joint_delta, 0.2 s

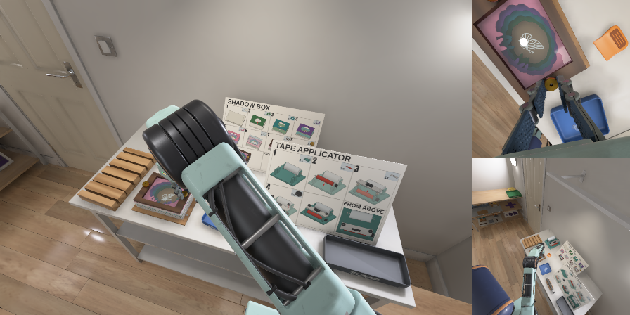R joints -63 57 -16 74 18 49 148, 397 491 93, 2 1 -100, 96 -27 1, 24. Torso joints 429. Base. Head 17 46. Camera -2 160 766, 67 21 -72, 30 -96 0

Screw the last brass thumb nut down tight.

R475506459503544511679488 B500500500
